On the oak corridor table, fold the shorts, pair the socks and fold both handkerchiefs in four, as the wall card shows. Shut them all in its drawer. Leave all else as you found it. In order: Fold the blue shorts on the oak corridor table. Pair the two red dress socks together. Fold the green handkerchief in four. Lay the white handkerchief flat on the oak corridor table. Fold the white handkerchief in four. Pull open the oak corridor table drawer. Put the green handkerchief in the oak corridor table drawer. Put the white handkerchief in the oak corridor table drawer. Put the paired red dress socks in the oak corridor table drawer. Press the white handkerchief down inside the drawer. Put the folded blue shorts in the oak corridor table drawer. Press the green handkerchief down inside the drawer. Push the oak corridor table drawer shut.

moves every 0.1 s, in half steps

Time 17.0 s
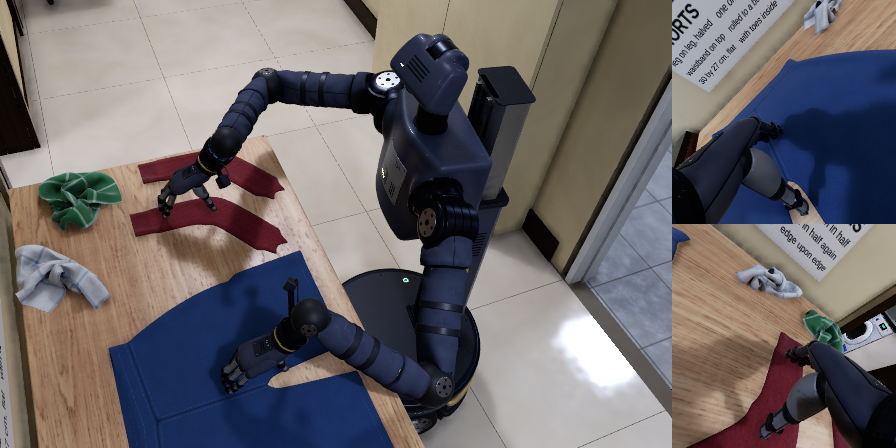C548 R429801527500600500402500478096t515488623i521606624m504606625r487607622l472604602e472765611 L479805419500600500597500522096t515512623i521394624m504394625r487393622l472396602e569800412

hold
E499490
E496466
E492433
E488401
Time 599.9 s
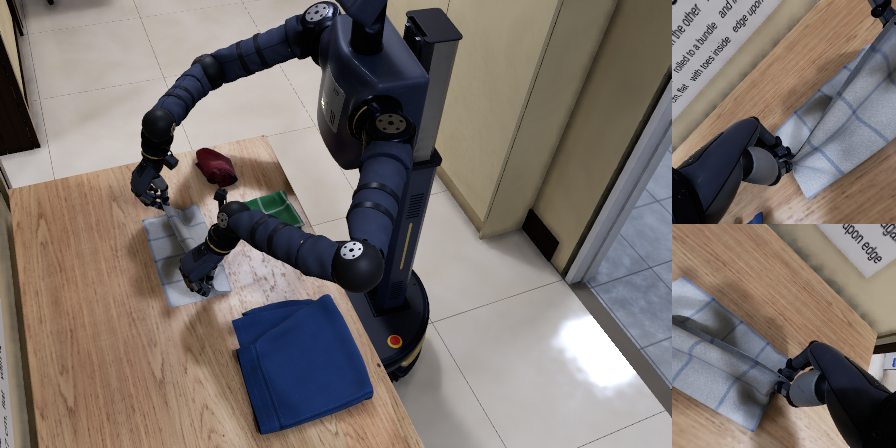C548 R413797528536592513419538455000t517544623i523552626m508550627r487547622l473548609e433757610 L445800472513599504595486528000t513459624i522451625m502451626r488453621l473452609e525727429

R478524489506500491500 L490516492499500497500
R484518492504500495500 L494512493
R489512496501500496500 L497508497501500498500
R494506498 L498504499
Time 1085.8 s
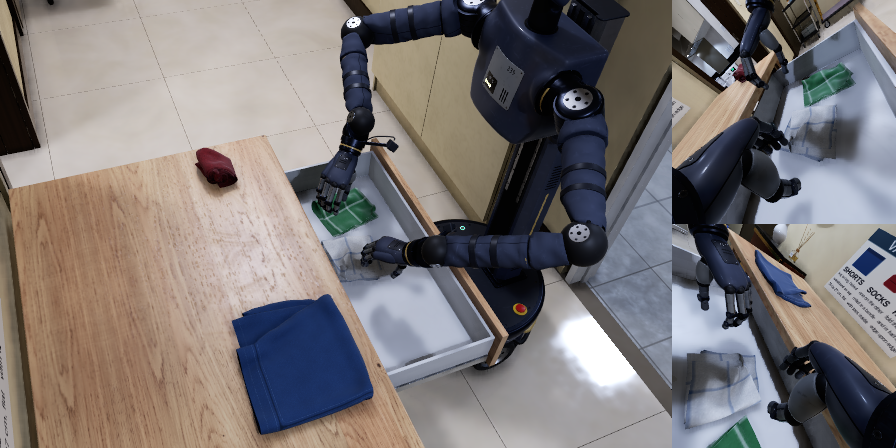C548 R523810549494599485458484411050t515514624i521579626m504579625r488579622l473582609e532749656 L552824508487599507579515441053t515487624i521420625m504419625r487419622l473417609e641743463

R487486518 L486500515494472495500
R489486517503498499500 L489502514494472495500
R487484518503496499500 L488502512492470494500
R484484519503496499500 L486504511491468496500
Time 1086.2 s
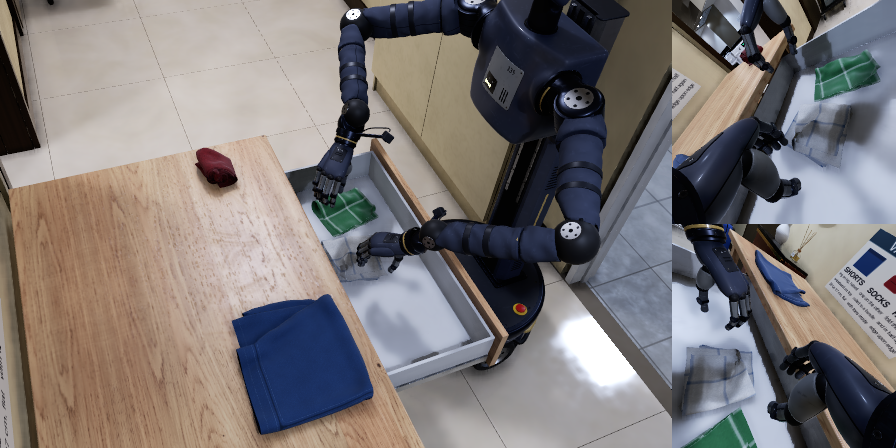C548 R520807553494599487460486410050t515514624i521579626m504579625r488579622l473582609e531745660 L549824511491600500590508457053t515487624i521420625m504419625r487419622l473417609e638744464

R487486518503496499500 L486506511492468498500
R487488518503496499500 L485512513493468501500
R488488516503496499500 L484518514493468501500
R486486515503496499500 L486526515491468500500
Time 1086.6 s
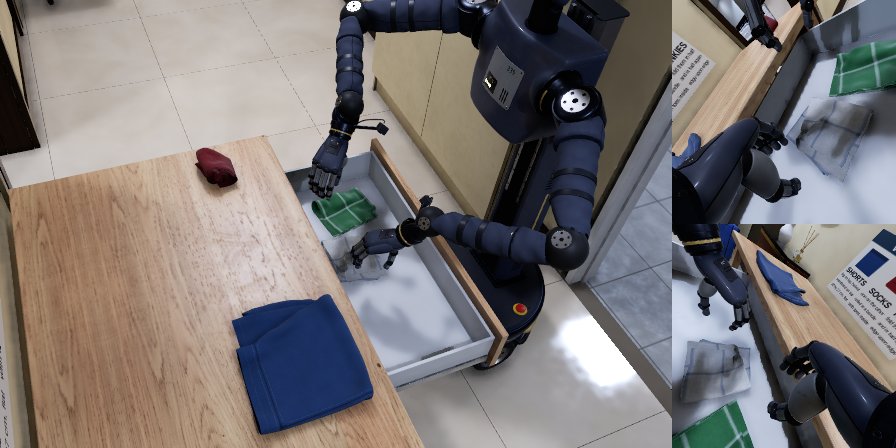C548 R517804556495599489463488408050t515514624i521579626m504579625r488579622l473582609e531741663 L546827513492599493598506479053t515487625i521420625m504419625r487419622l473417609e636754468

R486488515504498497500 L487530514491468500500
R482488518504498497500e496474507 L490534511493468501500
R481486520504496497500 L491538509493470501500
R480484519503496499500 L495542506493478501500
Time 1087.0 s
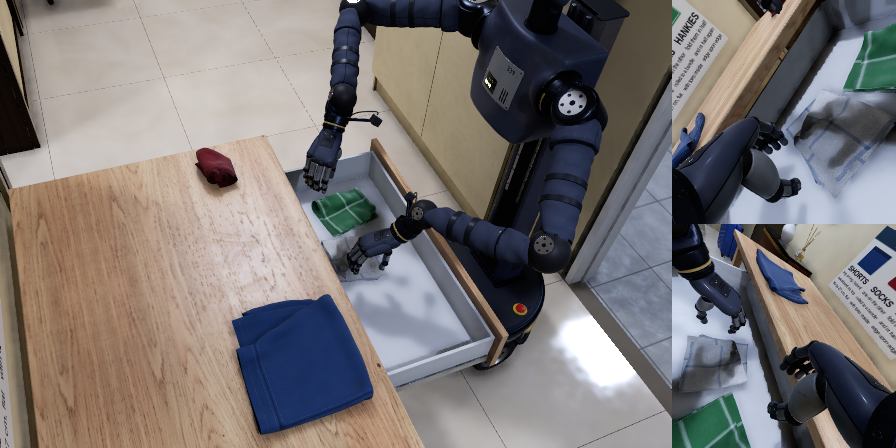C548 R514801560497600491465490407050t515514624i521579626m504579625r488579622l473582609e530736665 L543834515495599486600506502053t515487624i521420625m504419625r487419622l473417609e631764474

R480486519503496499500 L498544504496488500500
R480488517503498499500 L502540501
R484490514503498499500 L502532501
R491494509 L503520499
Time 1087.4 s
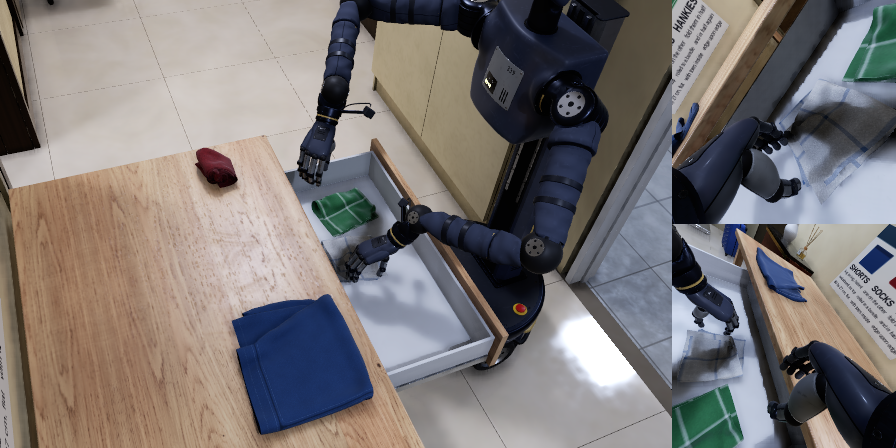C548 R510799564498600493466492406050t515514624i521579626m504579625r488579622l473582609e530733667 L543842516496599484600506508053t515487624i521420625m504419625r487419622l473417609e631770478

hold
hold
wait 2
L497506501
L496512503
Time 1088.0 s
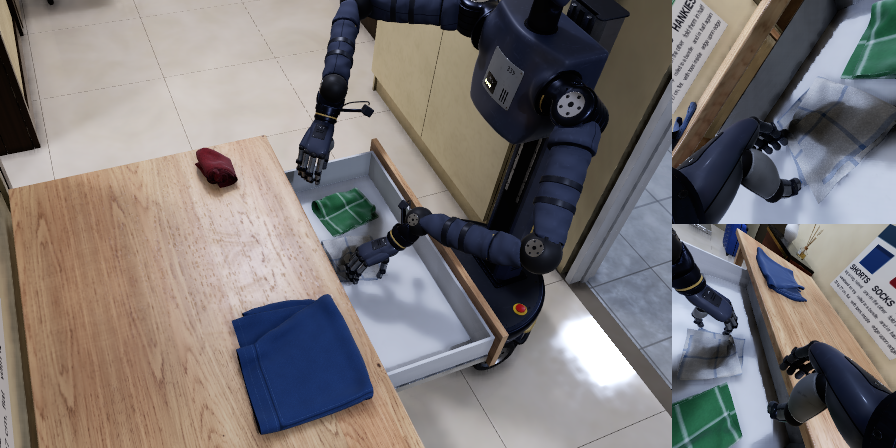C548 R509799564498600493467493406050t515514624i521579626m504579625r488579622l473582609e530733667 L543843515496599484600506507053t515487624i521420625m504419625r487419622l473417609e631770478

L496514503
L500512500
L501508498
L500504500
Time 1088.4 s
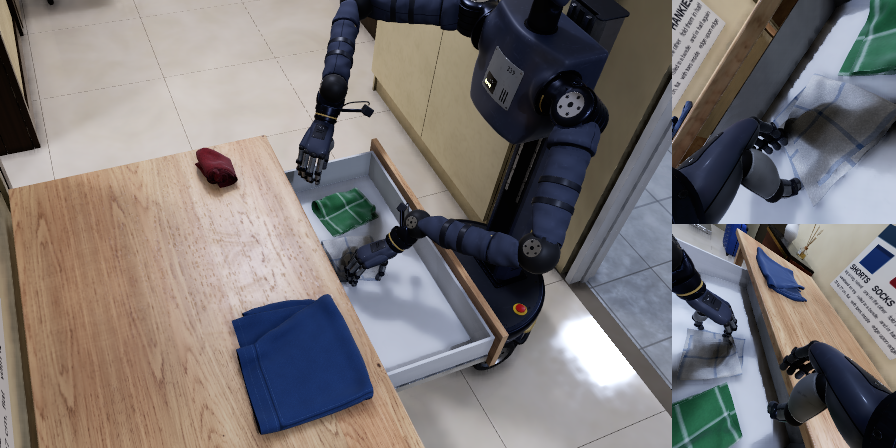C548 R509799564498600493467493406050t515514624i521579626m504579625r488579622l473582609e530733667 L543846516496599484600506507053t515487624i521420625m504419625r487419622l473417609e630771479

hold
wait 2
Li500490500
Li499495501
Li499497501
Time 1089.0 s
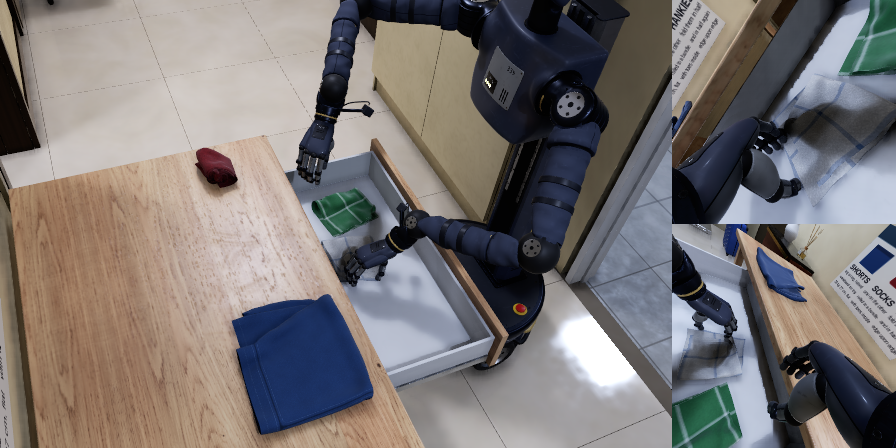C548 R509799564498600493467493406050t515514624i521579626m504579625r488579622l473582609e530733667 L543846516496599484600506507056t515487624i521413626m504419625r487419622l473417609e630771479

Li500499501
Li500497501
Li500495500
Li500495500
Li500495500
Li500496500
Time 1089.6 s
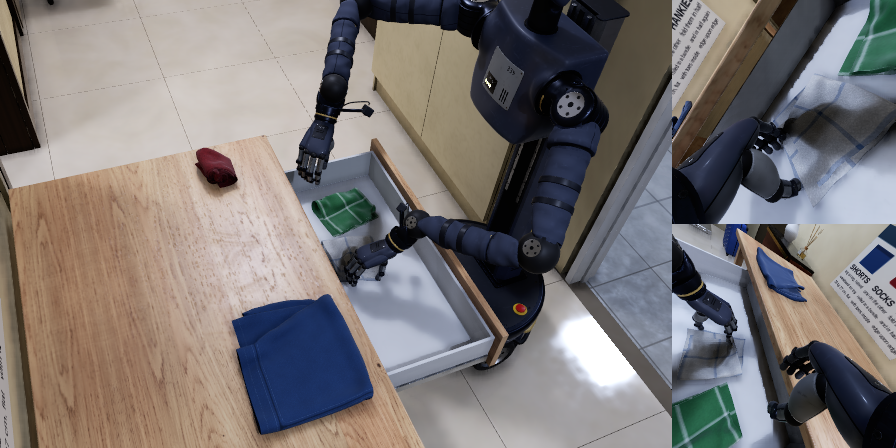C548 R509799564498600493467493406050t515514624i521579626m504579625r488579622l473582609e530733667 L543846516496599484600506507060t515487624i520405627m504419625r487419622l473417609e630771479

Li500495500
Li500495499
Li501494499
Li501494498
hold
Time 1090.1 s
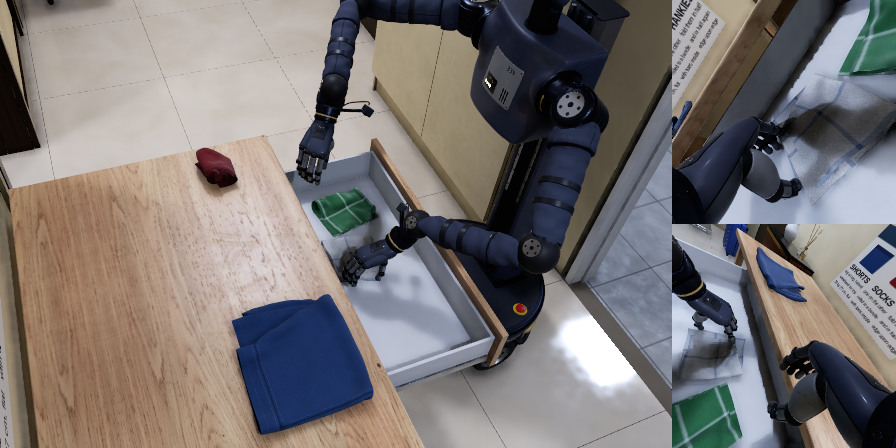C548 R509799564498600493467493406050t515514624i521579626m504579625r488579622l473582609e530733667 L543846516496599484600506507064t515487624i521397625m504419625r487419622l473417609e630771479

Li500497499
Li500499500
hold
L500502500501498498500
L500504500501498494500
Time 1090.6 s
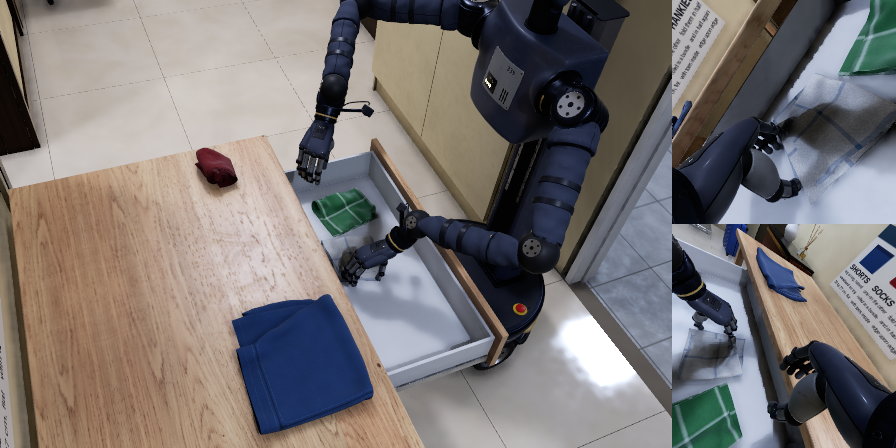C548 R509799564498600493467493406050t515514624i521579626m504579625r488579622l473582609e530733667 L543846516496599484600505508065t515487624i521396625m504419625r487419622l473417609e630771479

Le487492500
hold
L500502500501500498500
hold
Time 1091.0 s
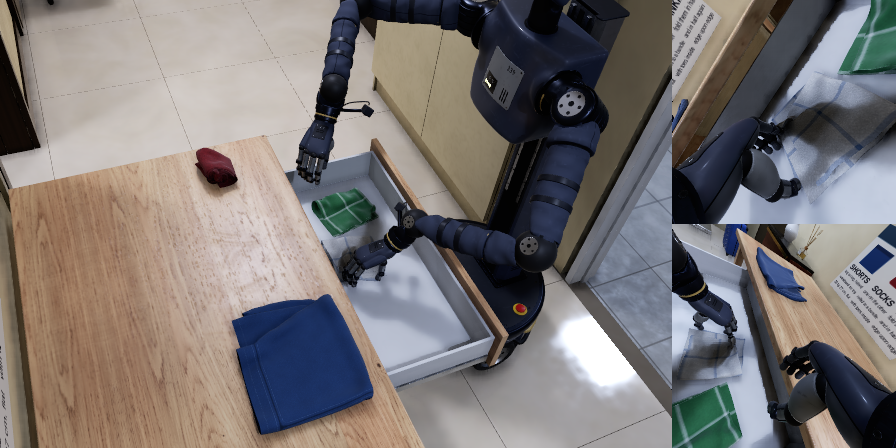C548 R509799565498600493467493406050t515514624i521579626m504579625r488579622l473582609e530733667 L543846516499599484600502508065t514487624i521396625m504419625r487419622l473417609e628770479

hold
hold
Li500497499
Li501494498
Li501494497
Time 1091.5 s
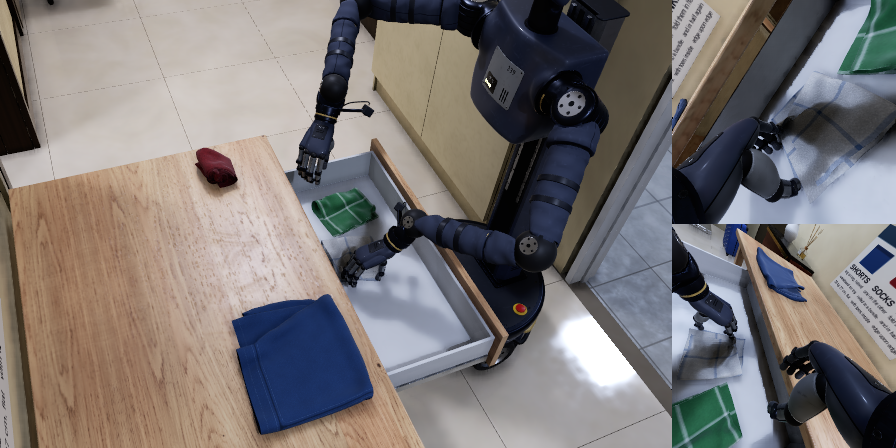C548 R509799564498600493467493406050t515514624i521579626m504579625r488579622l473582609e530733667 L543847516500599484600502508066t514487624i522392623m504419625r487419622l473417609e628770479

Li501494497
Li501494498
hold
Li500494497
Li500491495
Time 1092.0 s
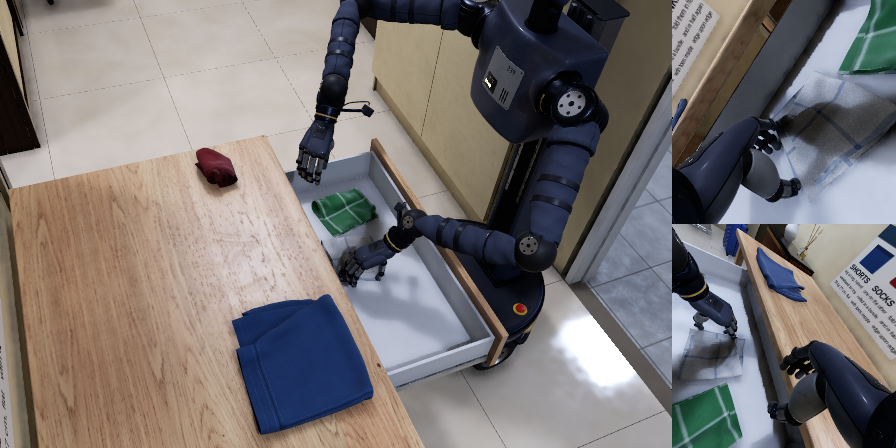C548 R509799564498600493467493406050t515514624i521579626m504579625r488579622l473582609e530733667 L543847516500599484600502508069t514487624i523386621m504419625r487419622l473417609e628770479

Li501490494
hold
hold
hold
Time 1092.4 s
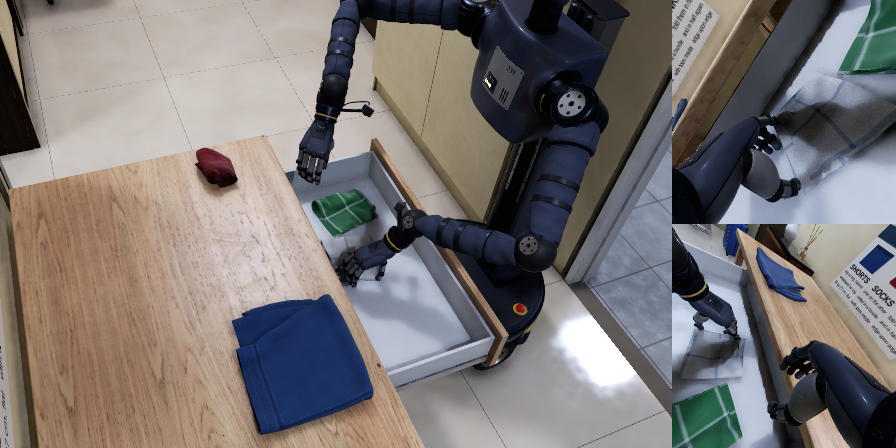C548 R509799564498600493467493406050t515514624i521579626m504579625r488579622l473582609e530733667 L543847516500599484600502508074t514487624i524377615m504419625r487419622l473417609e628770479

hold
R487484505499506502500t500492500i500508500m500508500r500509500l500508500 L501492498
R471468510497512501500t500484500i500517500m500517500r500516500l500513498 L501480498
R455458514495518502500t501481500i500522499m500522500r500521500l500516495 L504466495499500502500
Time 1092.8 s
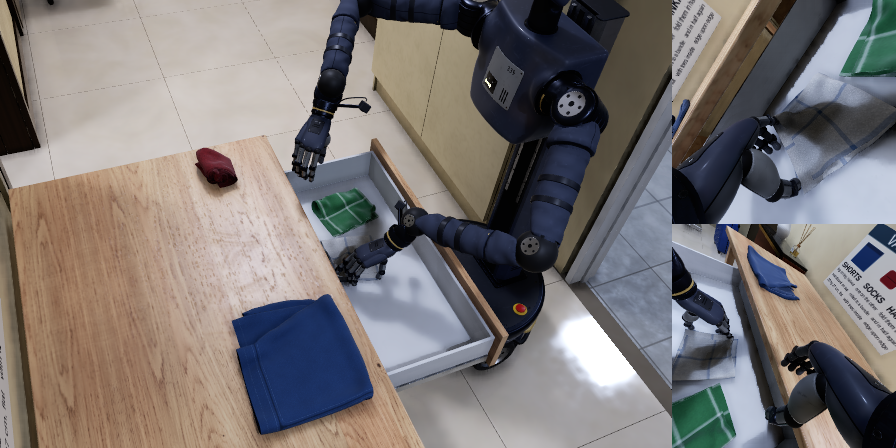C548 R505794566497600492461491408073t515503625i521592626m504591626r488591622l473592608e531731669 L543844516499599484600502508074t515487624i524376615m504419625r487419622l473417609e628769479

R443456517495522502500t501482499i500516499m500519500r500515499l500512495 L510460494
R431456518496526503500t500488498r500509499l500508496 L518458486
R427460518496530503500i500504499r500506499l499506497e499482502 L524458483
R425468517496530503500e497482496 L530458475
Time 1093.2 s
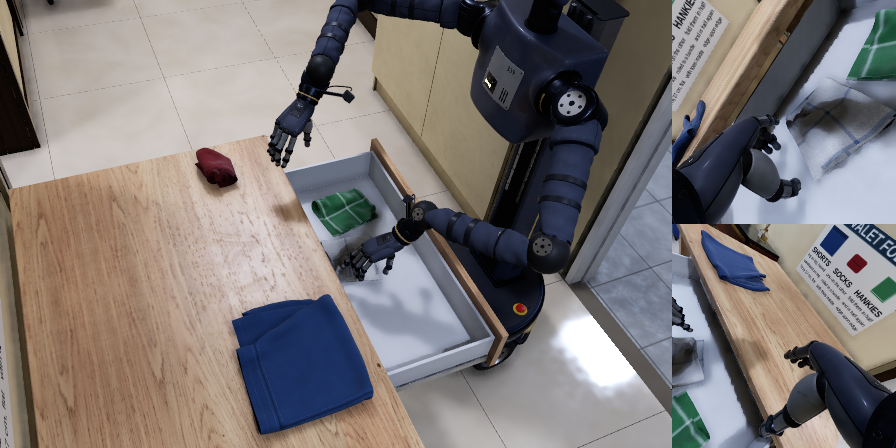C548 R490786570493599489444487418096t515488623i521605625m504606626r487605621l472603603e531728670 L547835513499599484600502508074t515487624i524376615m504419625r487419622l473417609e632765474

R426472515496530503500t500499500r500503500 L534458472e537464469
R431480513499528502500 L533456469504508500500
R435484510499526502500 L527456467508516502500
R439492510500522500500 L527458462510522503500
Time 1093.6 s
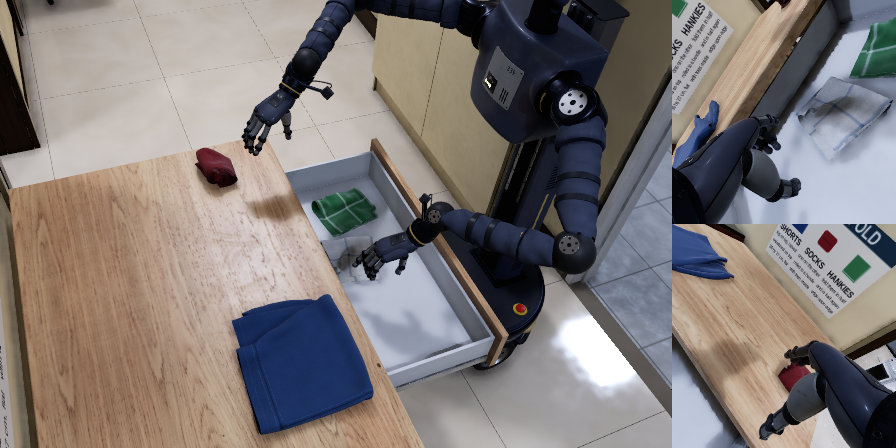C548 R475782572490599490429486431096t515488623i521606624m504606626r487607621l472605602e530726668 L554826506497599488600503500074t515487624i524376615m504419625r487419622l473417609e642756468

R441492507500520500500 L529456459510528503500
R443492508502520501500 L530456457513528502500
R448494506501522503500 L527458453513528502500
R454496504499520502500 L525460454512526503500
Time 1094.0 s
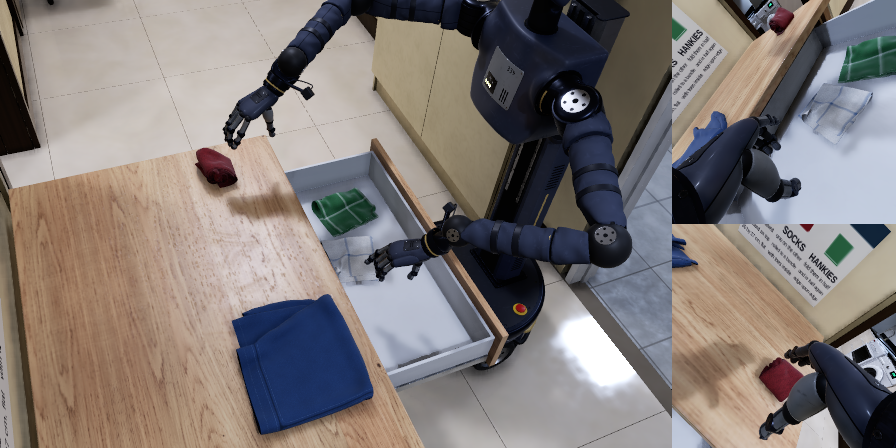C548 R464780574489599492419486443096t515488623i521606624m504606626r487607621l472605602e529726662 L560816497493600497598506480074t515487624i524376615m504419625r487419622l473417609e654743462

R461498503500516500500 L520464459510522503500
R470498501500512500500 L516474468508516502500
R479500501499508502500 L511482478505510503500
L505490489
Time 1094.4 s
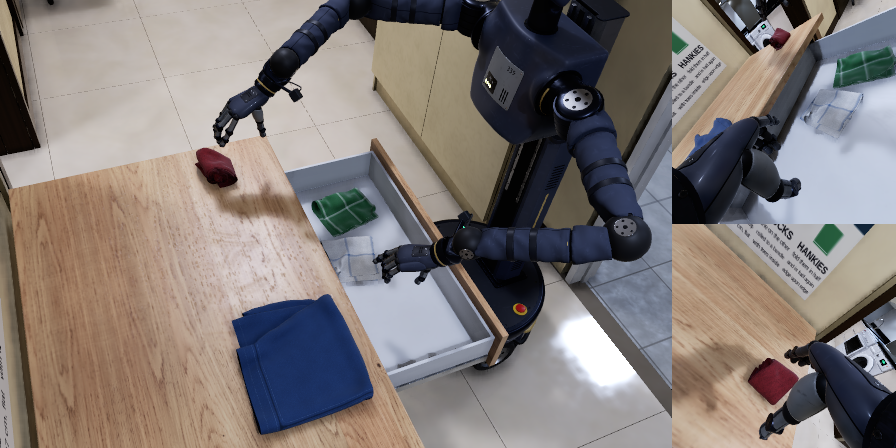C548 R458780574488599493415486449096t515488623i521606624m504606626r487607621l472605602e528726658 L563811491491600502595509471074t515487624i524376615m504419625r487419622l473417609e660736461

L502496496500502500500
L500500500
hold
R498500499500502500500
R486506497498506504500
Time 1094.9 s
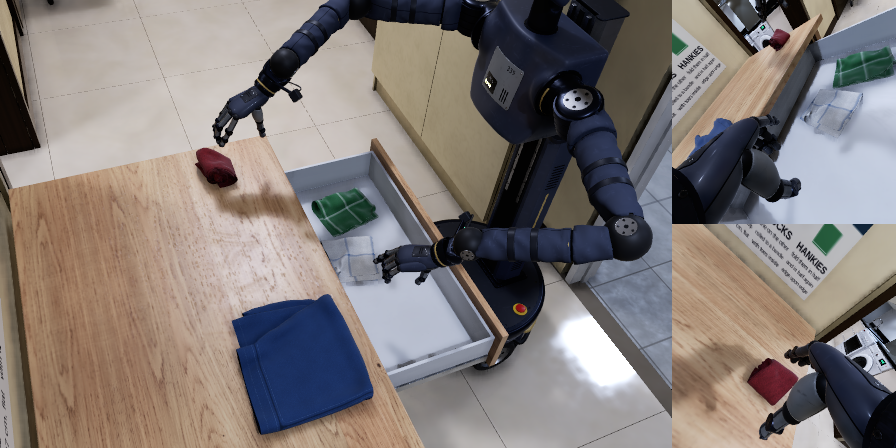C548 R458780574488599492415486450096t515488623i521606624m504606626r487607621l472605602e528727658 L563811490491600502595509470074t515487624i524376615m504419625r487419622l473417609e660736461

R473514496497512510500
R462524495495518515500
R459534493491522518500
R463542493490524520500
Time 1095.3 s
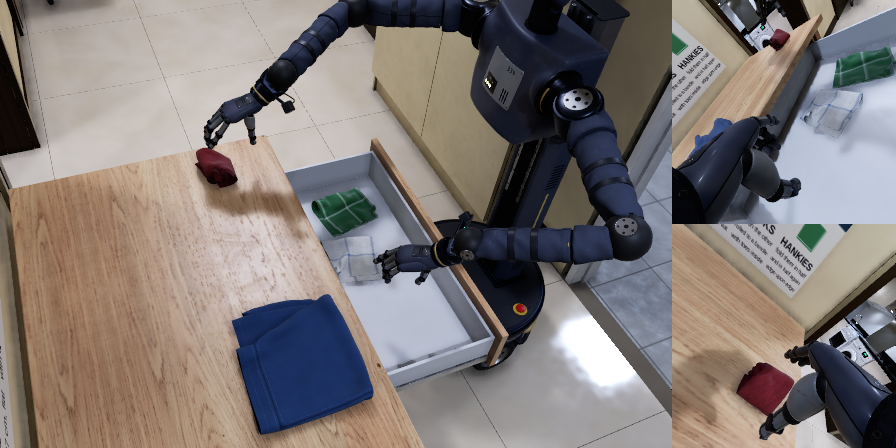C548 R450785573478597491411476461096t515488623i521606624m504606626r487607621l472605602e528731653 L563811490491600502595509470074t515487624i524376615m504419625r487419622l473417609e660736461

R468544493493524519500
R477550493495516515500
R483556494497508512500e508538475
R480558495496502507500e506532470
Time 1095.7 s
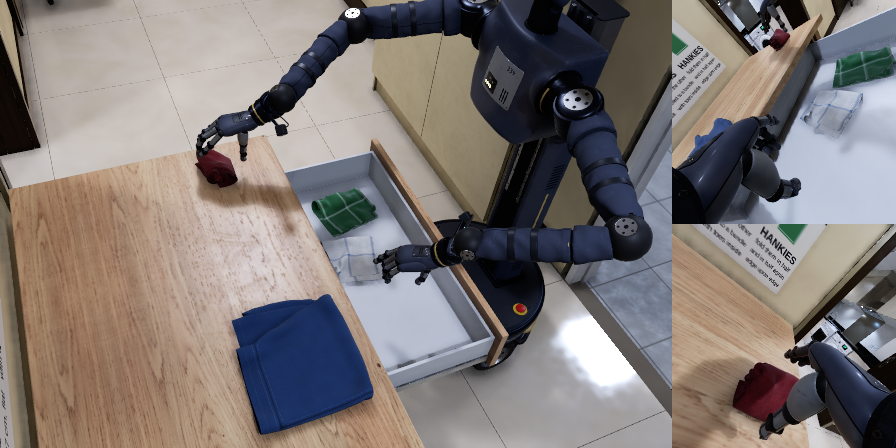C548 R444795572466594490410465473096t515488623i521606624m504606626r487607621l472605602e529740647 L563811490491600502595509470074t515487624i524376615m504419625r487419622l473417609e660736461

R477554493500500500500
R477542493504500487500
R477526493507500477500
R481514493508500475500
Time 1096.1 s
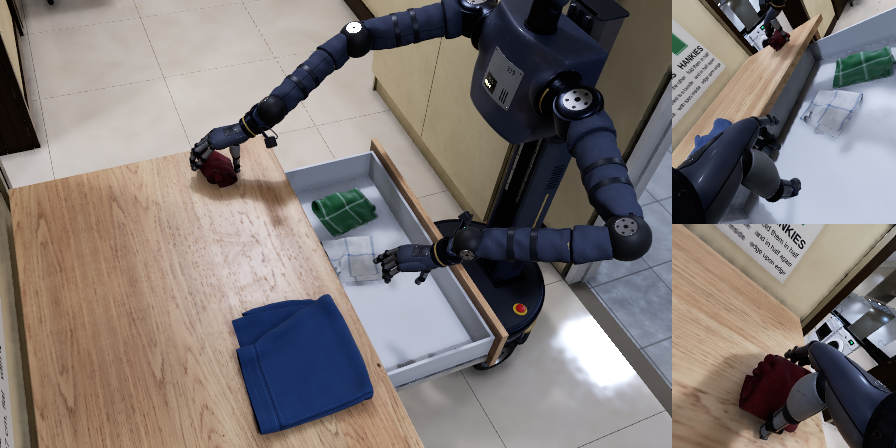C548 R439805571474596492408473473096t515488623i521606624m504606626r487607621l472605602e530743635 L563811491491600502595509470074t515487624i524376615m504419625r487419622l473417609e660736461

R489508495507500477500
R493504496506500483500
R497504501505500489500
R502504501503500495500
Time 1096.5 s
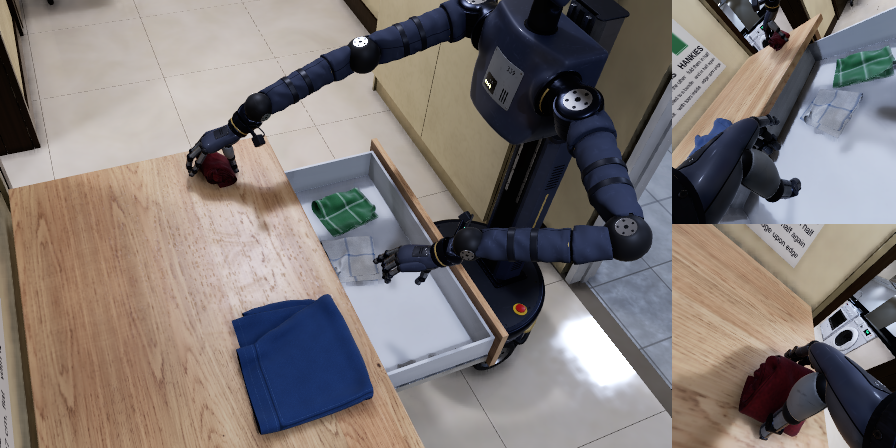C548 R438806570488599496405487472096t515488623i521606624m504606626r487607621l472605602e535743619 L563811490491600502595509470074t515487624i524376615m504419625r487419622l473417609e660736461

hold
hold
hold
hold
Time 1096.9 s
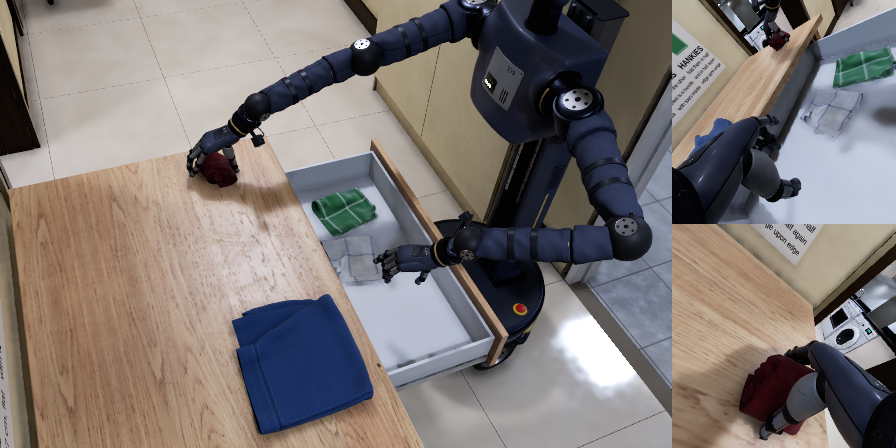C548 R438807570488599496405488472096t515488623i521606624m504606626r487607621l472605602e535743617 L563811491491600502595509470074t515487624i524376615m504419625r487419622l473417609e660736461

hold
hold
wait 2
Re504504491
hold
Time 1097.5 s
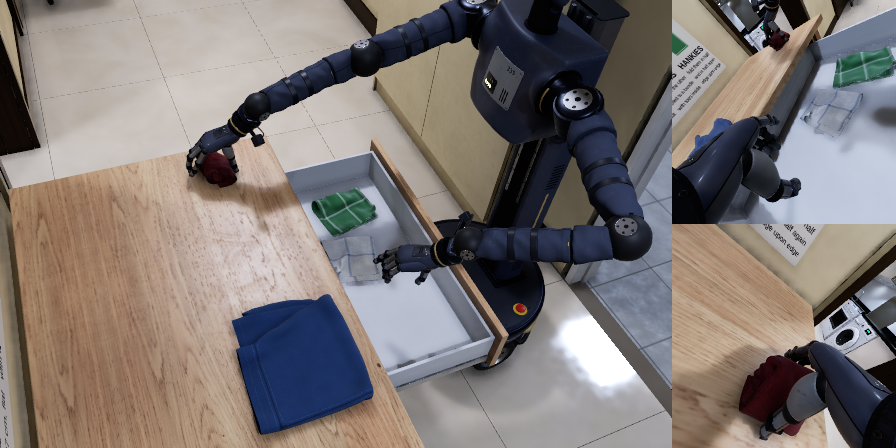C548 R438806570488599496405488472096t515488623i521606624m504606626r487607621l472605602e535744617 L563811491491600502595509470074t515487624i524376615m504419625r487419622l473417609e660736461

hold
hold
hold
Re504508495
hold
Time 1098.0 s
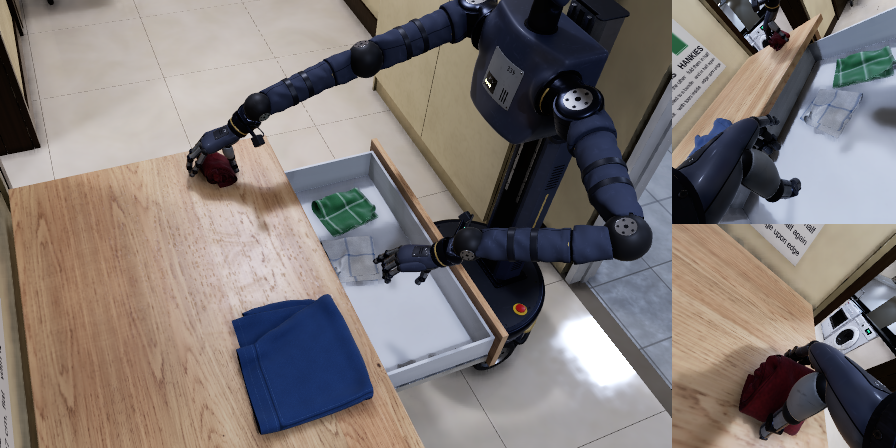C548 R438806570488599496405487471096t515488623i521606624m504606626r487607621l472605602e536744616 L563811491491600502595509470074t515487624i524376615m504419625r487419622l473417609e660736461

hold
hold
hold
hold
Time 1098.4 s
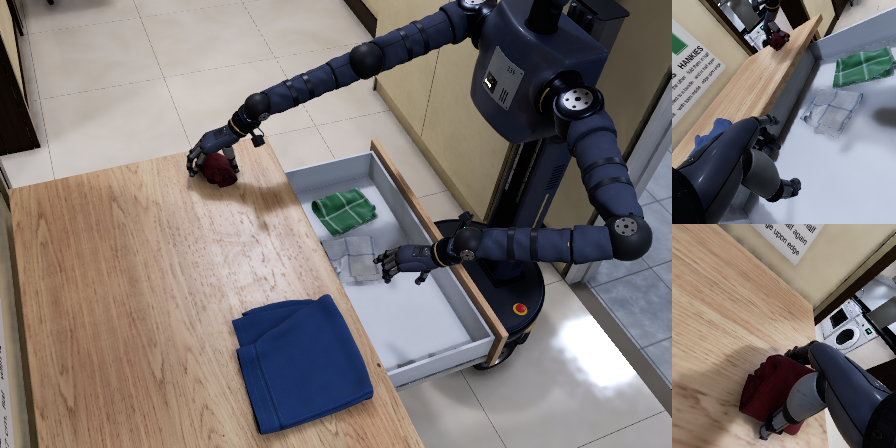C548 R438807570488599497405488472096t515488623i521606624m504606626r487607621l472605602e536745616 L563811491491600502595509470074t515487624i524376615m504419625r487419622l473417609e660736461

R500498500e504504493
Rt500506501i500494501m500493499r500493500l501495503e504504493
Rt500512501i500488501m500488499r500487500l501491505
R501504503t500512501i500487501m500489500r500488500l501491505
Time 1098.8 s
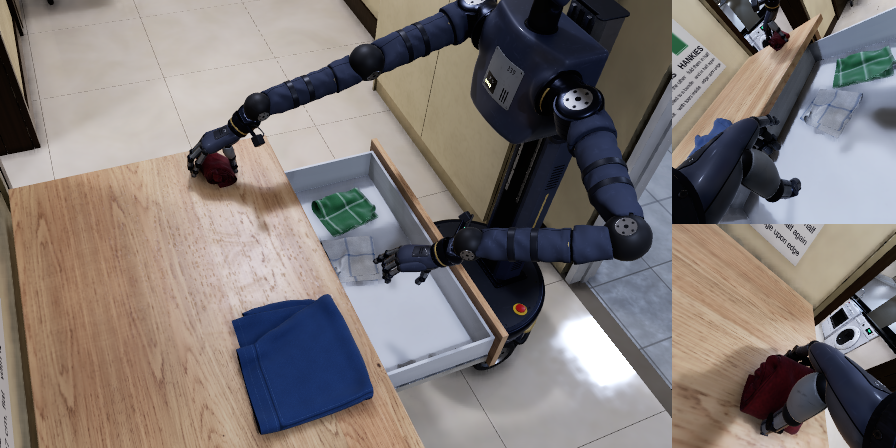C548 R439807570488599496405488472090t515494624i521599626m504599625r488600621l472600605e537745615 L563811490491600502595509470074t515487624i524376615m504419625r487419622l473417609e660735461

Rt500513500i500488500m500487500r500488500l500491504
Rt500509500i500494500m500492500r500493500l500491503
Rt500512500i500495500m500496500r500494500l500495502
Rt501525498i500488499m500493499r500493500l500494500
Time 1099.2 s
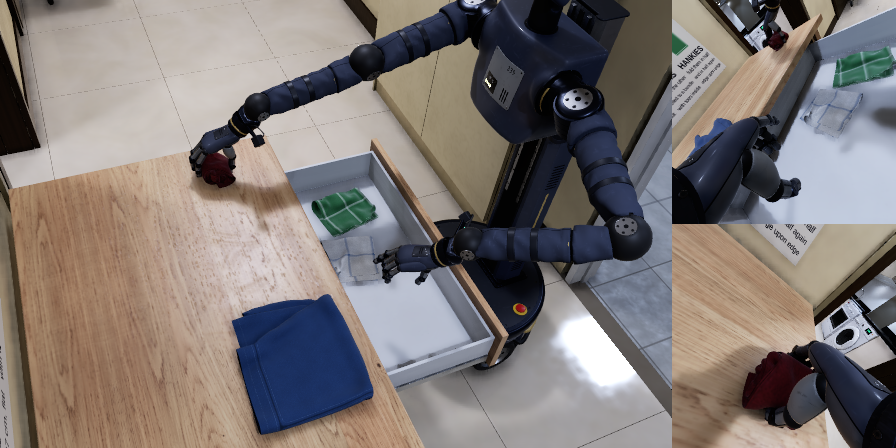C548 R438807570488599497405488472066t515507624i521588626m504588625r488588621l472589609e537746615 L563811491491600502595509470074t515487624i524376615m504419625r487419622l473417609e660735461

Rt502534494i500481498m500490499l500495500
Ri500483498m500488499r500492500l500493500
R500500500t501512498i500489499m500489500r500489500l500490500
Rt499499501i500495500m500492500r500488500l500488500
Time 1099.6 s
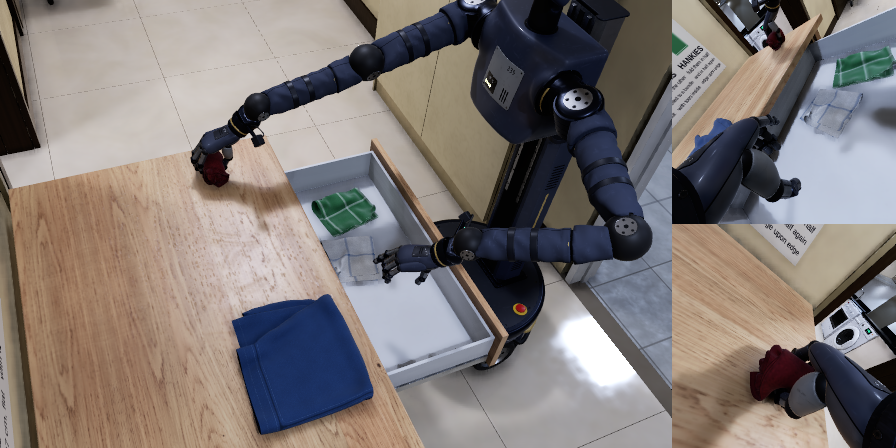C548 R438807570488599496405488472021t517537620i521570624m504576624r488578622l472580610e537745615 L563811491491600502595509470074t515487624i524376615m504419625r487419622l473417609e660735461

Rt499494502m500495500r500489500l500490500
Rt499494502i500498500m500497500r500492500l500493500
R500502500t499495502i500499501
Rt500496502i500500501m500499501
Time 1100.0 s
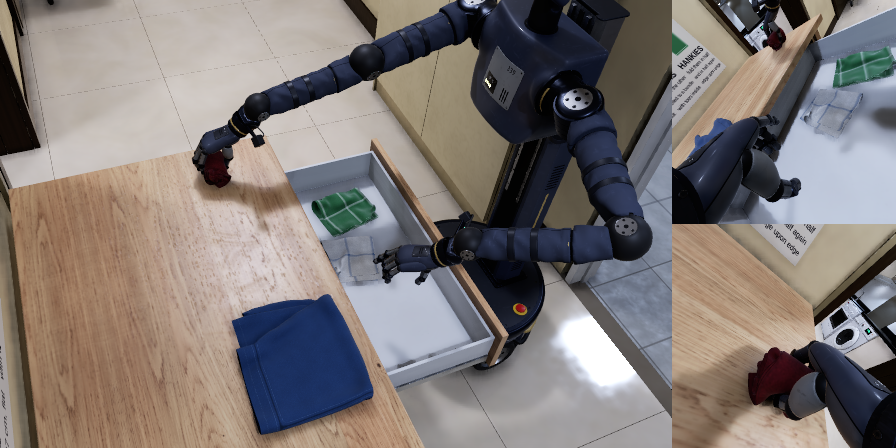C548 R438807570488599496405487472025t515530623i521568625m504571624r488567622l472569609e537745615 L563811491491600502595509470074t515487624i524376615m504419625r487419622l473417609e660735461

Rt500497501r500498500l500498500e503506504
R503502499i500499500m500498500r500497500l500497500
R502504501m500498500e497490492
Re497470483
